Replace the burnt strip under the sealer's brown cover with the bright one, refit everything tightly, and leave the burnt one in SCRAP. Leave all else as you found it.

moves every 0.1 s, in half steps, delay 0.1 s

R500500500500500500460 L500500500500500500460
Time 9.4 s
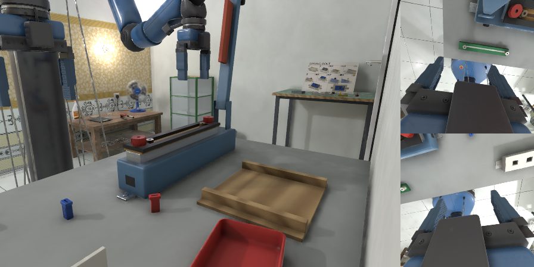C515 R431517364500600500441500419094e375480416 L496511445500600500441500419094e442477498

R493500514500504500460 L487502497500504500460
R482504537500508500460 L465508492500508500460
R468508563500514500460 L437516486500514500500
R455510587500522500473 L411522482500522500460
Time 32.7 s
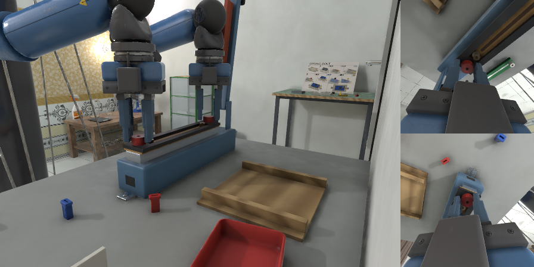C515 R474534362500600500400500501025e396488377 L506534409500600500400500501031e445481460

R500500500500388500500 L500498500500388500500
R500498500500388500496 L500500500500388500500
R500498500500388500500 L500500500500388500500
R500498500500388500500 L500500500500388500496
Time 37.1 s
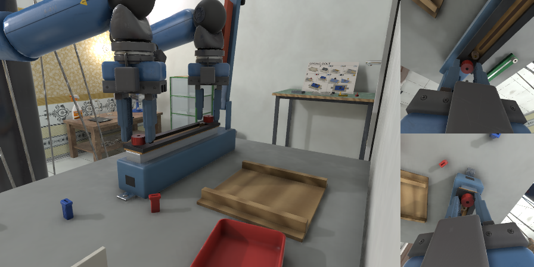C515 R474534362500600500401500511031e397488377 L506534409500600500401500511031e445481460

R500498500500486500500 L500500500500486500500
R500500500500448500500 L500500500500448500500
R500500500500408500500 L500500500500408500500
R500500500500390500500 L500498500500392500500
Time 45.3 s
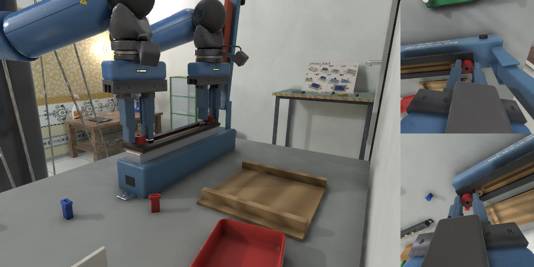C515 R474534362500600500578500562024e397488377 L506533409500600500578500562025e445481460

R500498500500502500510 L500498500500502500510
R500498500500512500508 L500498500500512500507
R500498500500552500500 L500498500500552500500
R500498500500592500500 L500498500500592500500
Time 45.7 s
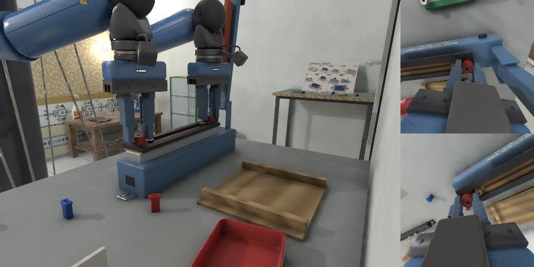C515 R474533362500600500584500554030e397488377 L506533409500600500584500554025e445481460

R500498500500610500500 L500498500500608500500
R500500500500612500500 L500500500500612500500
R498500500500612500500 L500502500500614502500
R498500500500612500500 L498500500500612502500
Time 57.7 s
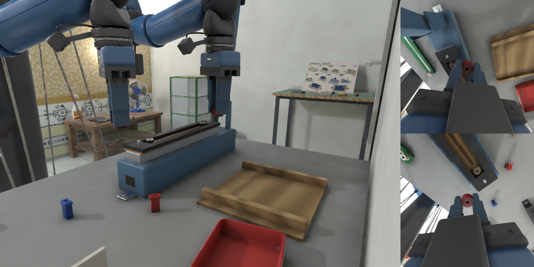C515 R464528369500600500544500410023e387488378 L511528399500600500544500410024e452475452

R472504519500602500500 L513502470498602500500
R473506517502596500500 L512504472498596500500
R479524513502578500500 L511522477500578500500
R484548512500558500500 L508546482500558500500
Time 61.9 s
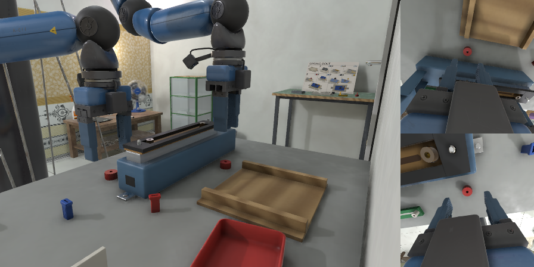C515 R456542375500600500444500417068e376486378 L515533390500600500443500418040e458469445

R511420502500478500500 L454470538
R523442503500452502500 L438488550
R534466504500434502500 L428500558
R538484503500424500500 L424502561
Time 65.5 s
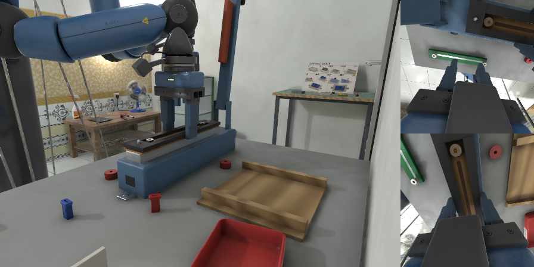C515 R490538386500600500583501444051e411487379 L489526421500600500443500418040e430487472

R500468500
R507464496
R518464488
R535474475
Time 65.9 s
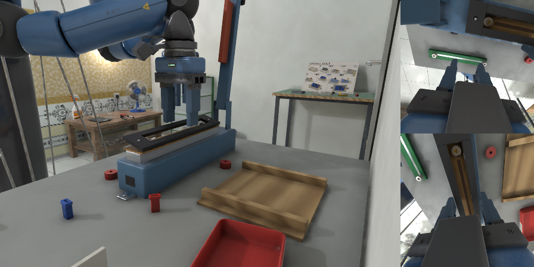C515 R491530385500600500583500444052e412486379 L489526421500600500443500418040e430487472

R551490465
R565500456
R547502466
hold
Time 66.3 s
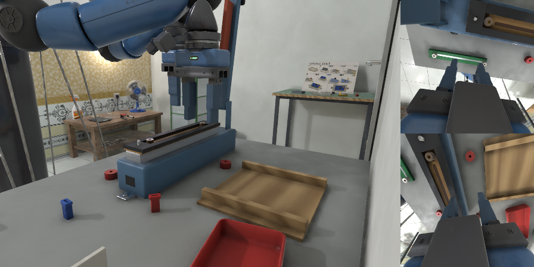C515 R503528377499600501583501444043e423484377 L489526421500600500443500418040e430487472

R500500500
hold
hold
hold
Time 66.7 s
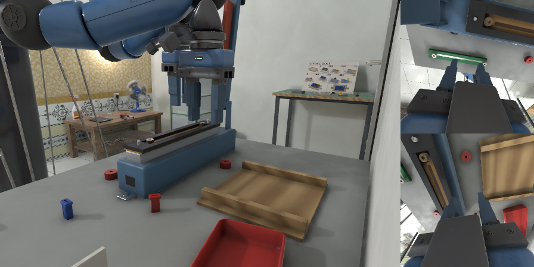C515 R504528377500600500583501444043e425483377 L489526421500600500443500418040e430487472

R498500500500500500525
R488500509
R474502519
R456502529
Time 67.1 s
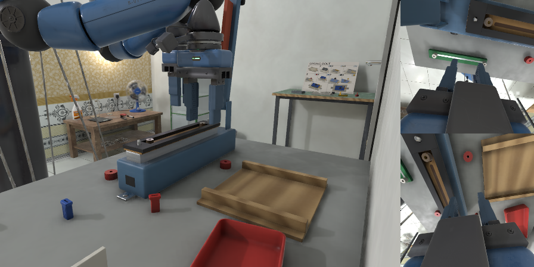C515 R502528378500600500583501444050e424483377 L489527421500600500443500418040e430487472

R445502538
R452502532
R466502522
R482502512500500500500
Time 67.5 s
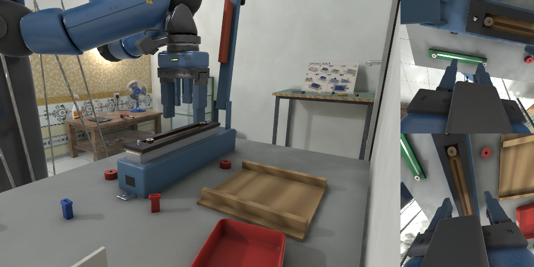C515 R491529385500600500583500444068e414486379 L489526421500600500443500418040e430487472

hold
hold
hold
R500520500
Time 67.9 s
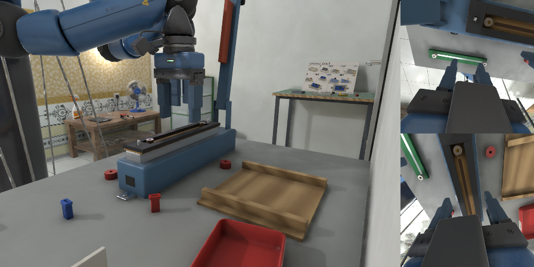C515 R490529386500600500583500444068e412486379 L489526421500600500443500418040e430487472

R500540500
R498544500
R498538500
R500520500
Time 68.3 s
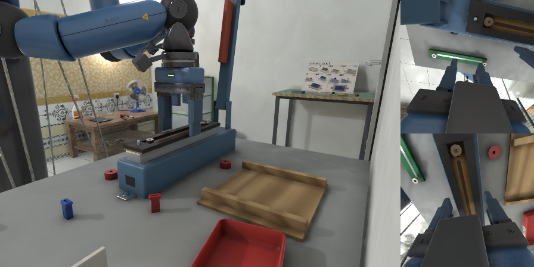C515 R490537386500600500583500444068e411487379 L489526421500600500443500418040e430487472

hold
R500500500
hold
R500500500500500500477
hold
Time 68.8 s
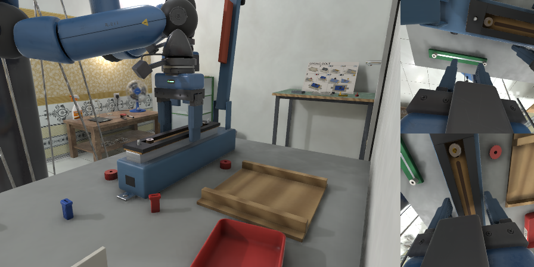C515 R490539386500600500583500444068e411487379 L489526421500600500443500418040e430487472

R500498500
hold
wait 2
R500498500500500500492
R500488500
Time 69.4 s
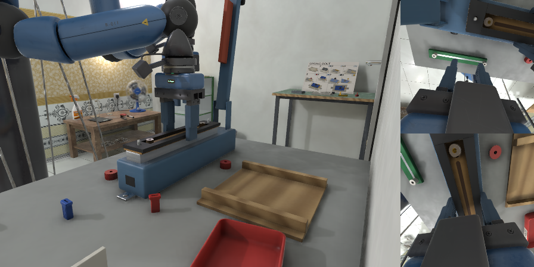C515 R490539386500600500583500444051e411487379 L489526421500600500443500418040e430487472

R500476500
R500468500
R502466500
R510464491
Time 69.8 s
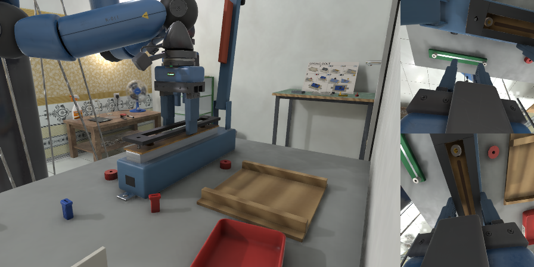C515 R490535386500600500583500444051e411487379 L489526421500600500443500418040e430487472

R522466482
R542480471
R559494461
R570502450
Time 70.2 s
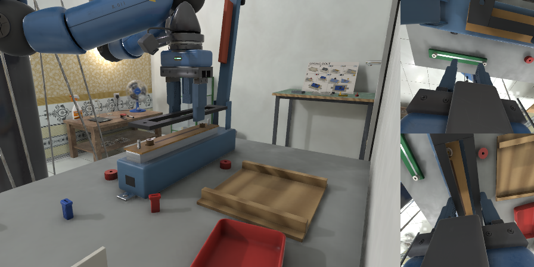C515 R496528382500600500583500444051e418485378 L489526421500600500443500418040e430487472

R579508444
R581518444
R580528446
R576534449
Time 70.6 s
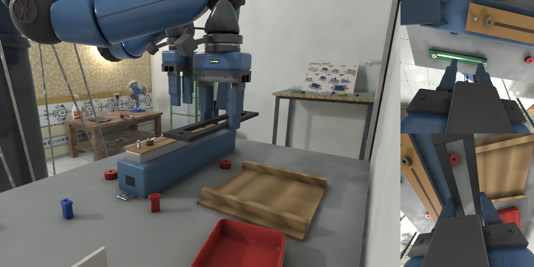C515 R513531370499600500583501444051e434479375 L489526421500600500443500418040e430487472

R570538450
R558546459
R544554471
R525556484
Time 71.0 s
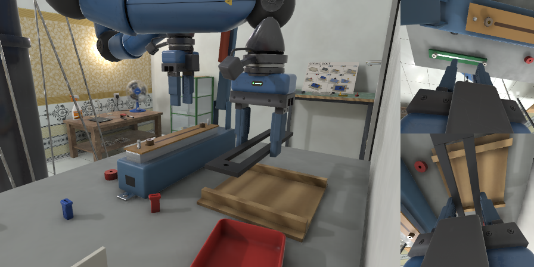C515 R528540359499600500583501444051e450469370 L489526421500600500443500418040e430487472

R509552494
R500538500
R499522502
R500516502
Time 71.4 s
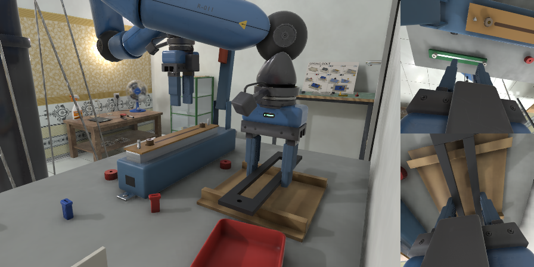C515 R531551357500600500583500444051e458462368 L489526421500600500443500418040e430487472

R500514500
R500508500
hold
hold
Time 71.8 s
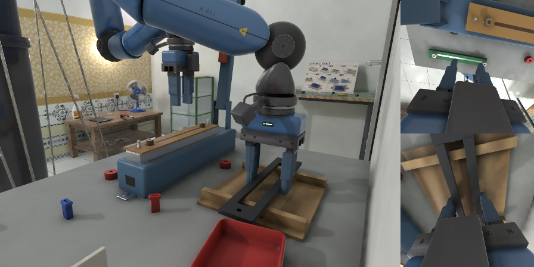C515 R532554357500600500583500444051e461459367 L489526421500600500443500418040e430487472

R498500500500500500515
hold
hold
hold
hold
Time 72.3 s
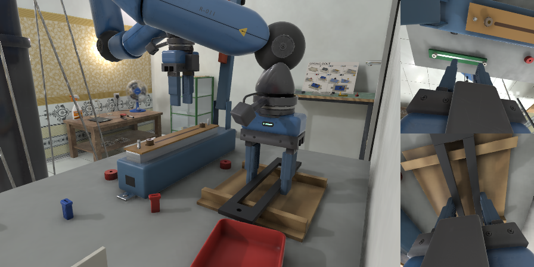C515 R531554357500600500583500444056e461459367 L489526421500600500443500418040e430487472

hold
R500496500
R500482500
R500464500
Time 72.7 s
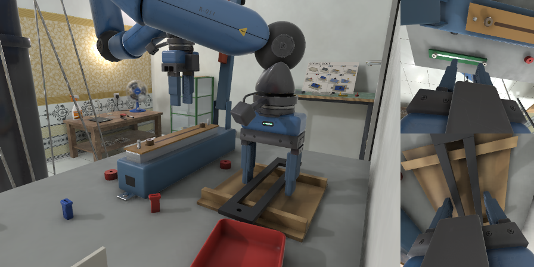C515 R531553357500600500583500444066e460459367 L489526421500600500443500418040e430487472

R495446505
R486436510
R468438522
R451446534
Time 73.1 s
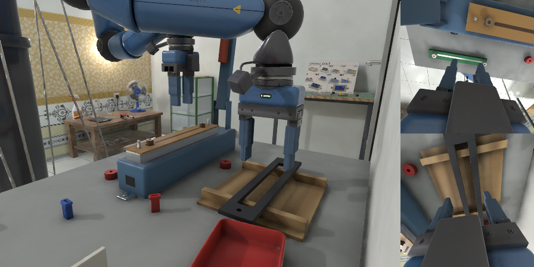C515 R530543358500600500583500444066e453467369 L489526421500600500443500418040e430487472

R435454544
R424456553
R419462556
R417472557
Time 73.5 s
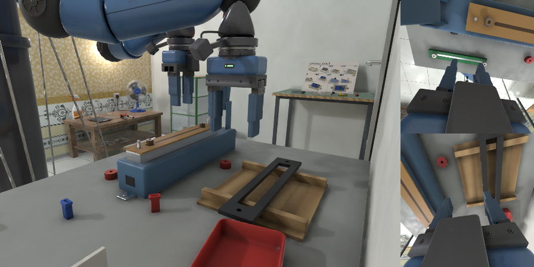C515 R517531367500600500583500444066e437478374 L489526421500600500443500418040e430487472

R415484557
R417492557
R430504550
R448516539
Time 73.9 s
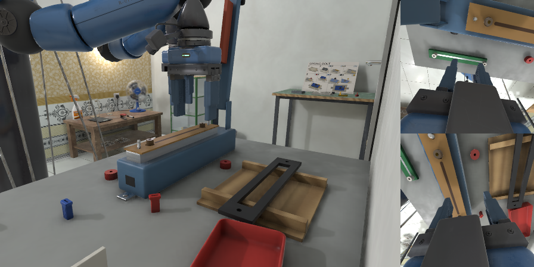C515 R498527380500600500583499444066e420485378 L489526421500600500443500418040e430487472

R469536524
R486550510
R495550503
R498540500
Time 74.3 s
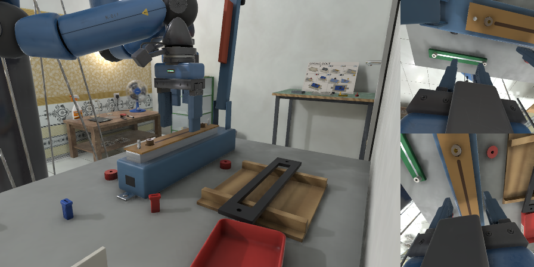C515 R490536386500600500583500444066e412487379 L489526421500600500443500418040e430487472

R500522500
hold
hold
hold
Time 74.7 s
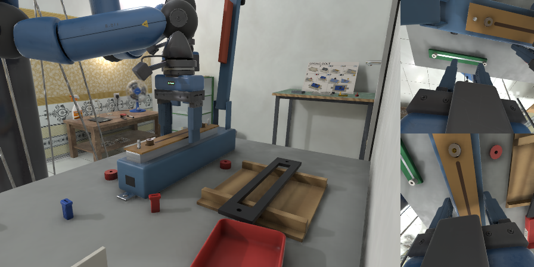C515 R490540386500600500583500444066e411487379 L489526421500600500443500418040e430487472

R500500500500500500473 L500500500500500500492
hold
hold
hold
hold
